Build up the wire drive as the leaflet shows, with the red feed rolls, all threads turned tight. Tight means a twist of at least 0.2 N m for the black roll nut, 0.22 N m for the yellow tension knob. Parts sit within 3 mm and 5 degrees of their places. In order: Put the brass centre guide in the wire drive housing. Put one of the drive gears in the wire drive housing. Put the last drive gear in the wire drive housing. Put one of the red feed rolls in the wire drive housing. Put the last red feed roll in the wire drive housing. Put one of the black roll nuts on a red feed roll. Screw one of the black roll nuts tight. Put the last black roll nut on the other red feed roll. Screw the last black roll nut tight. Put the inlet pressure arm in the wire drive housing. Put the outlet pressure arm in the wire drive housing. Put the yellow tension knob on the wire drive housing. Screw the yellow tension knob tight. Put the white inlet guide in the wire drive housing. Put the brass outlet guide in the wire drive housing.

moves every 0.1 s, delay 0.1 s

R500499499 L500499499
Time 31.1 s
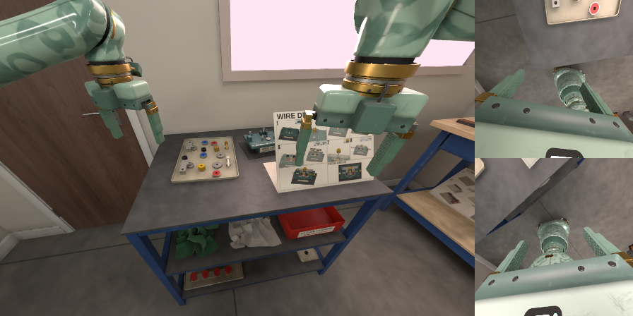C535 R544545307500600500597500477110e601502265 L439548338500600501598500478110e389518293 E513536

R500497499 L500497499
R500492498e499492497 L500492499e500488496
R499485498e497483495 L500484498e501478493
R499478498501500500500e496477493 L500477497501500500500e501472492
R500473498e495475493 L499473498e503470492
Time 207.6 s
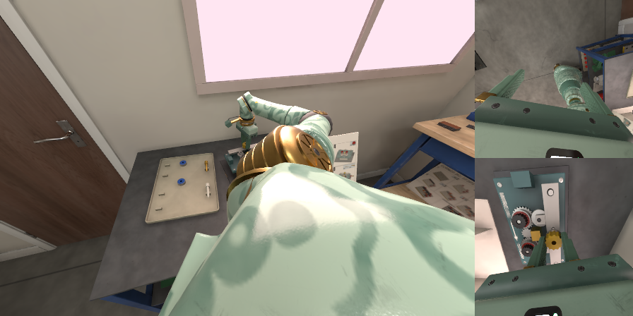C542 R511624408500600500457500590029e557562352 L377545177499600500527500596110e428509129 E426542

R499498499500543500500
R499498499500522500500
hold
hold
hold
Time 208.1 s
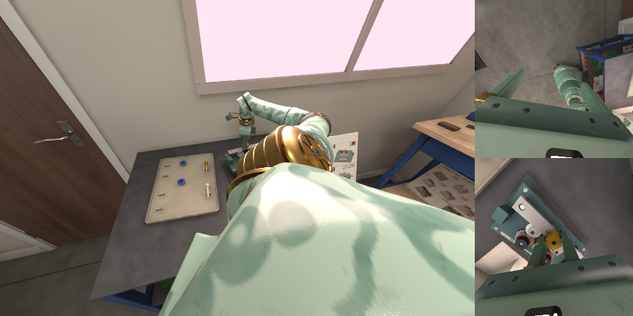C542 R511624408500600500516500599029e556563352 L377545177499600500527500596110e427509129 E426542

R499498499500499501511
hold
hold
hold
R501501500500488500500
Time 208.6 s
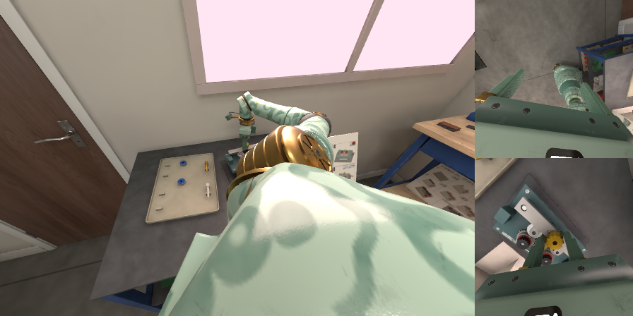C542 R511624408500600500515500599040e557563353 L377545177499600500527500596110e428509129 E426542

R502501501500466499500
R502500501501449499500
R501500500500443500500e502488502
R501500500500443500500
R501500501500444500500
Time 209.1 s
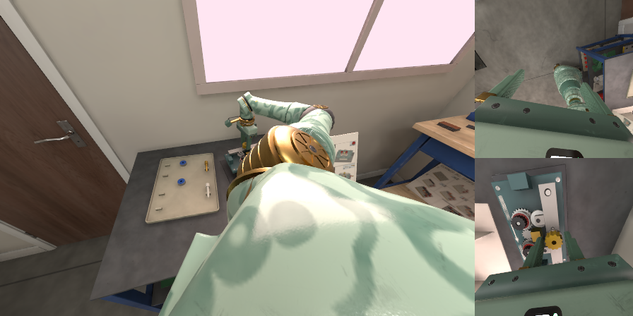C542 R511624408500600500444500583040e557558354 L377545177499600500527500596110e428509129 E426542

R501499500500444500500e500492502
R501499500500443500500
R500499500501443500500
R500500500500443500500e499492502
R500500500500443500500
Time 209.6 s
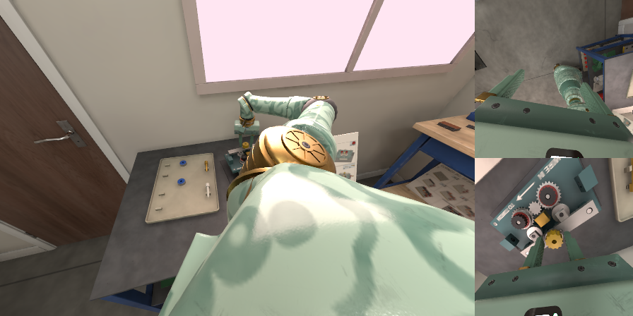C542 R512624408500600500400500495040e557553355 L377545177499600500527500596110e427509129 E426542

R500500501500444500500e499495501
R500499500500444500500
R500499500500443500500
R500500500501443500500e499493502
R499500500501443500500
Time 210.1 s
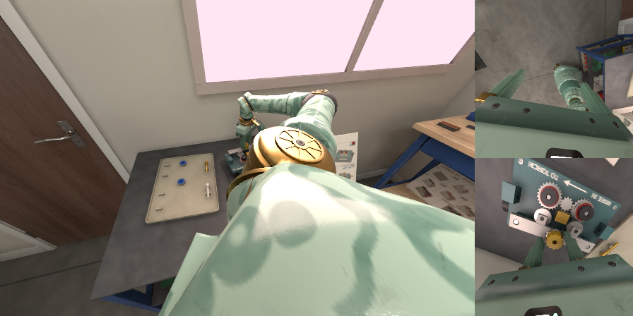C542 R511624409500600500454500411040e556549356 L377545177499600500527500596110e427509129 E426542

R500500500500444500500e499498500
R500499500500444500500
R500499499500443500500
R500500499500443499500e499495501
R500500499500443499500
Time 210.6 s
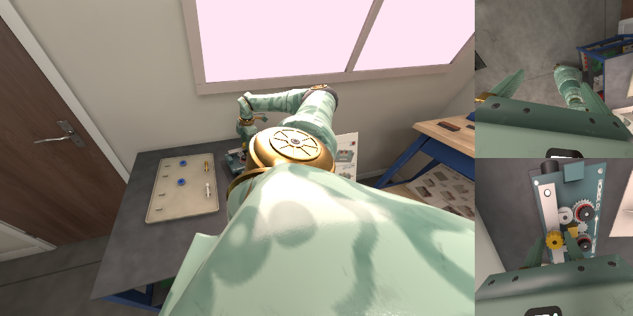C542 R511624408500600500553500415040e556546356 L377545177499600500527500596110e427509129 E426542

R499499499500443500500
R500499499500443500500e500496500
R500500499500443500500
R501500499500453500500
R501500499500470500500
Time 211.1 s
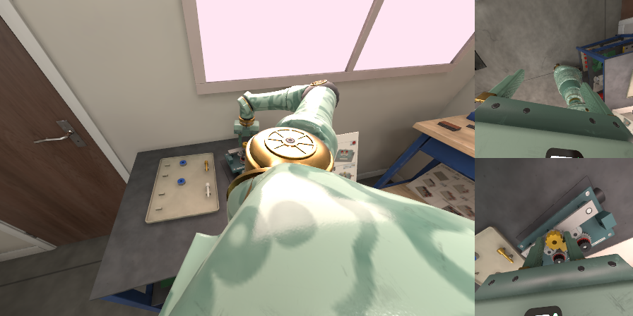C542 R511624408500600500600500501040e555543357 L377545177499600500527500596110e428509129 E426542

R500500500500485500500e500501500
hold
R500499500500499500460
hold
hold
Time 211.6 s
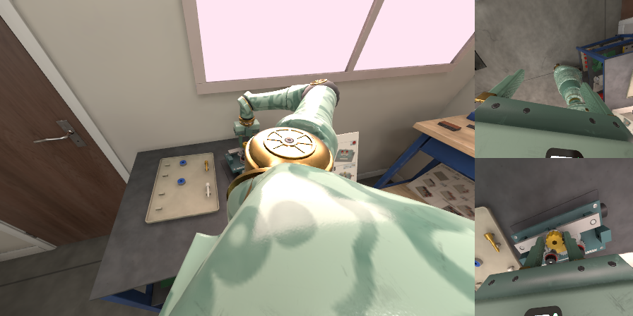C542 R512623408500600500598500521028e555543357 L377545177499600500527500596110e428509129 E426542

hold
R500500499500512500500
R499500500500534500500
R499500500500550500500e501505500
R499500500500555500500
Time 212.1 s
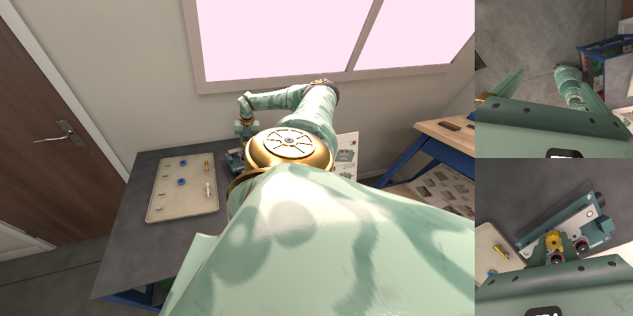C542 R511623408500600500600500490028e555543357 L377545177499600500527500596110e428509129 E426542

R499500501500556501500
R500500501500557501500e502506500
R500500501500556501500
R500500501500556501500e501506500
R500500501500556501500
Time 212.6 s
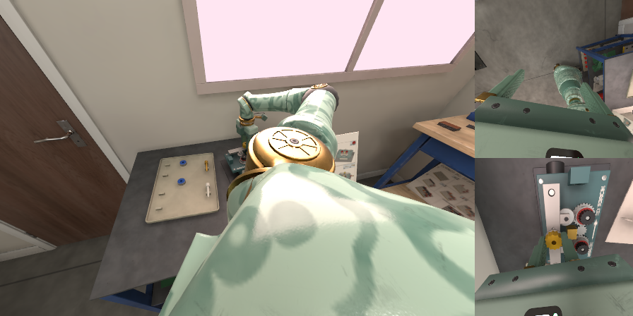C542 R512624408500600500544500410028e556545356 L377545177499600500527500596110e428509129 E426542

R500500502500557501500e502507498 Le499500500
R500500502500557501500
R500500502500557501500e502509497
R500500502500556501500
R501500501501556501500
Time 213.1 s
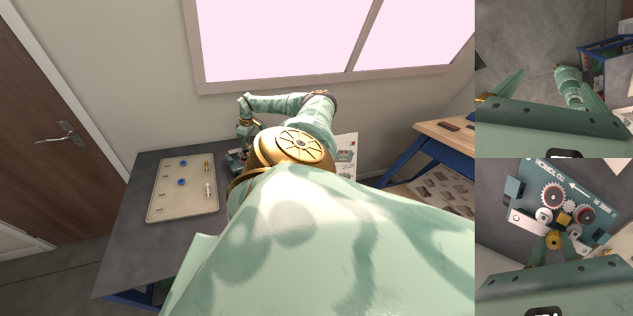C542 R511625408500600500446500416028e556549356 L377545177499600500527500596110e427510129 E426542

R501500501501556500500e502507498
R501500501500556500500
R501500501500556501500e501510498
R501500501500556500500
R501500501500556500500e500510498
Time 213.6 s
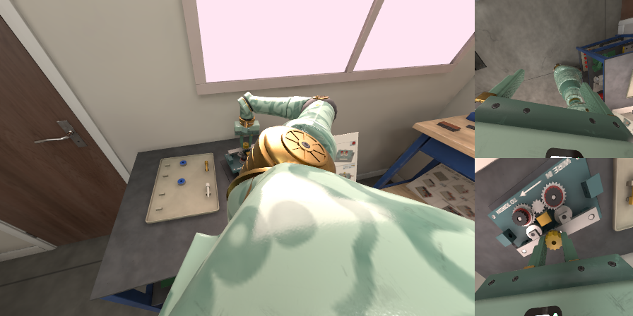C542 R511624408500600500400500502028e557553355 L377545177499600500527500596110e427509129 E426542

R501500500500556501500
R500499500500556501500
R500499500500556500500e500509498
R500499500500556500500
R500499500501556501500e500513497
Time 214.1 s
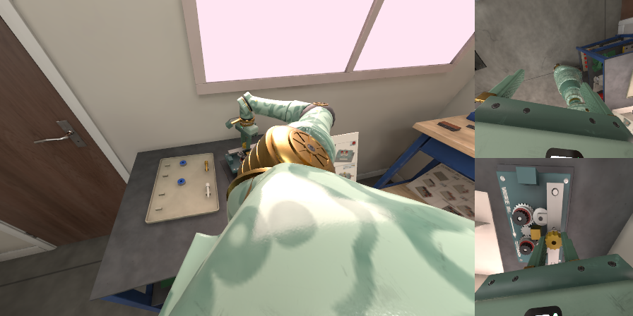C542 R511624408500600499450501586028e557556354 L377545177499600500527500596110e427509129 E426542

R500499500501555501500
R500499500500555501500e498512498
R499499500500556501500
R499499500501556501500
R499499500501556501500
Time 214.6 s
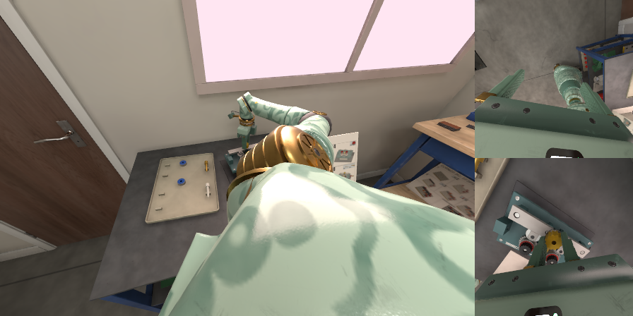C542 R511624408501600499547500588028e557562353 L377545177499600500527500596110e427509129 E426542

R499499501500555501500
R499499501500543501500
R499499501501522501500
hold
hold
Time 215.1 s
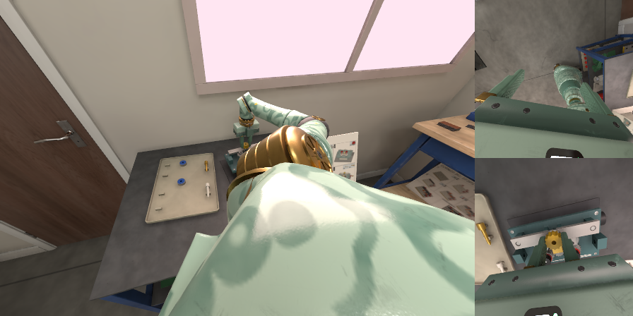C542 R511624408500600500593500537028e556566352 L377545177499600500527500596110e427509129 E426542

hold
R498499501500500501512
hold
hold
R501500500501499500500
R501500499501487500500
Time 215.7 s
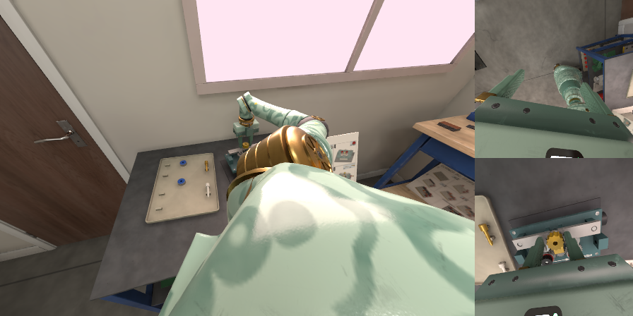C542 R511624408500600499593500536040e556566352 L377545177499600500527500596110e427509129 E426542

R502500498500465500500e503495500
R502500499500449499500
R501500499500444499500
R501499499500443500500e502488503
R501499499500443500500
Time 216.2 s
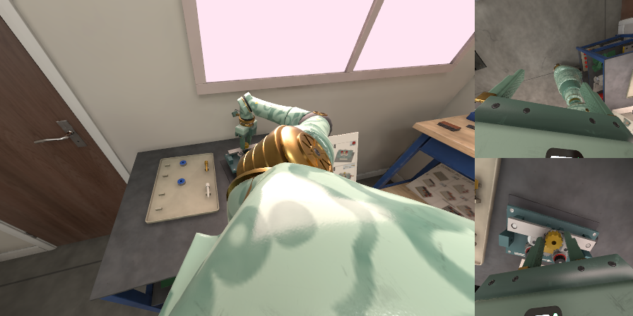C542 R511625408500600500554500584040e557562353 L377545177499600500527500596110e427509129 E426542

R501499500500444500500
R501500500500444499500e500489503
R501500500500444500500
R500500500500443500500e500491502
R501500500500443500500
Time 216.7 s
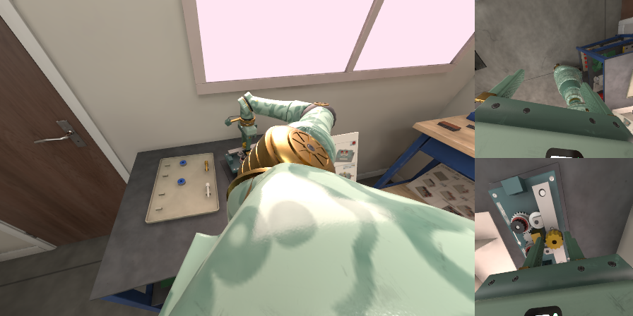C542 R512624408500600500455500589040e558556354 L377545177499600500527500596110e427509129 E426542

R501499501501444500500e500491502
R500499501501444500500
R500499500500444500500e499495501
R500500500500444499500
R501500501501444500500
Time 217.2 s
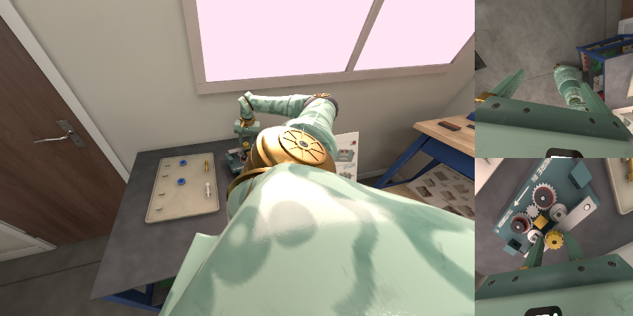C542 R512624408500600500400500507040e557551355 L377545177499600500527500596110e427509129 E426542

R500500501500443500500e499495501
R499499500500444500500
R499500500500444500500
R500500500500443500500e499494501
R500499500500443500500
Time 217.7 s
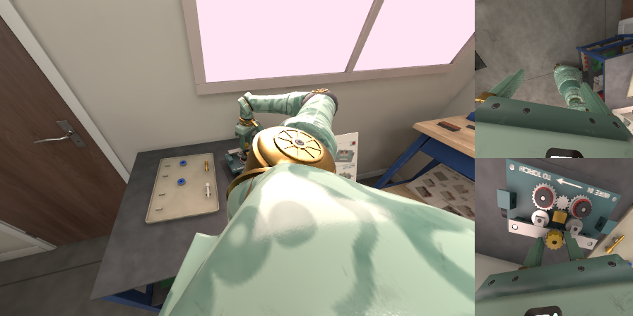C542 R512624408500600500443500418040e556548356 L377545177499600500527500596110e427509129 E426542

R500499500500444500500
R500500500501444500500e499496502
R500500499500444500500
R500499499500444500500e499497501
R500499499500444500500
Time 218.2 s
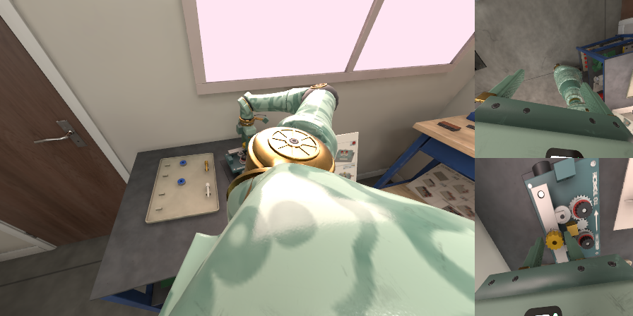C542 R511624408500600500541500409040e556545357 L377545177499600500527500596110e427509129 E426542

R499500499500443500500e499498501
R500500499500444500500
R500500500500453500500
R500500500501470500500
R500499500500485500500
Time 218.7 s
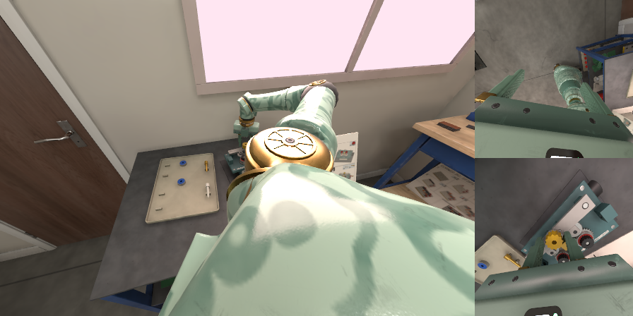C542 R511624408500600500599500484040e555543357 L377545177499600500527500596110e427509129 E426542

R501499500500495500500
R500499500500499500460
hold
hold
hold
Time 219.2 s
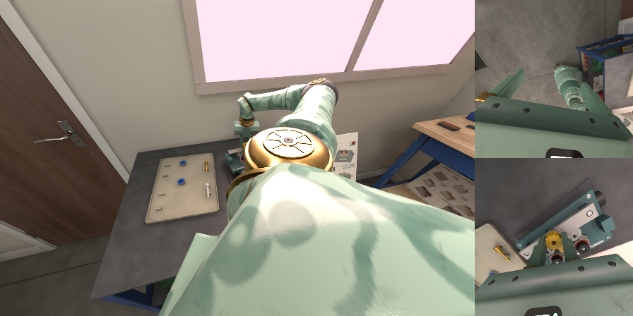C542 R511624408500600500600500498029e555543357 L377545177499600500527500596110e427509129 E426542

R500500500500512500500e502505499
R500500500500533500500
R500500500500548500500
R499500500500553500500
R499500501500553500500e502505499
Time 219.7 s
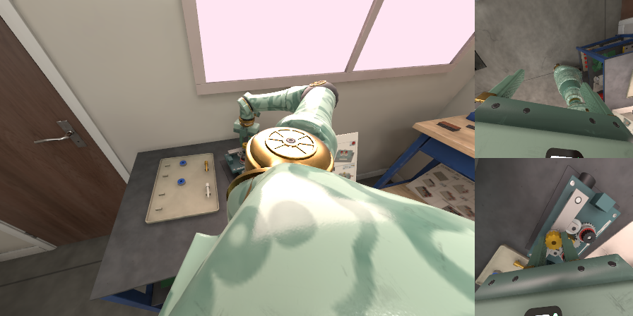C542 R511624408500600500587500450029e555544357 L377545177499600500527500596110e427509129 E426542

R500500501500554500500
R500500501500554501500
R500500501500553501500e502504500
R500500501500553501500
R500500501500554500500e502507498 Le500500500
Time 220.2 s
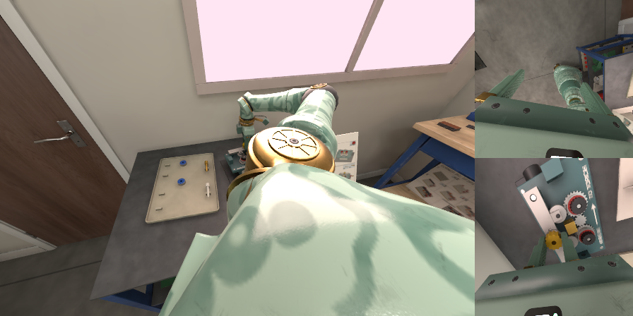C542 R512624408500600500507500400029e556545357 L377545177499600500527500596110e427509129 E426542

R501500501500554500500
R501500501500554500500
R501500501500553501500e502506498
R501500501500554501500
R501500501500554500500e502509497
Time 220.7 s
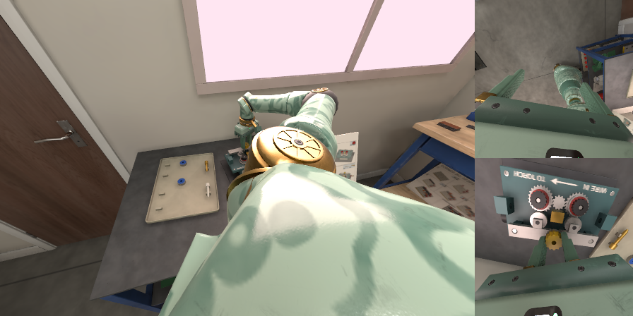C542 R512624408500600500421500439029e557548356 L377545177499600500527500596110e428509129 E426542

R501500501500553500500
R501500500500554500500
R502500500500554500500e502509497
R502500500500554500500
R502500500500554500500
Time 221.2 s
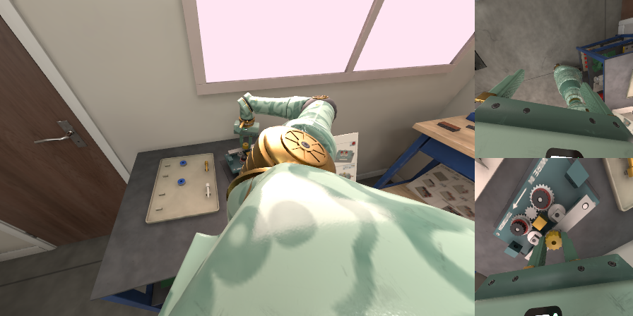C542 R511625408500600500405500532029e557552355 L377546177499600500527500596110e427510129 E426542

R501500500500554501500e502509497
R501500500500553501500
R501500499500554500500e502511496
R501500499500554500500
R501500499500554501500
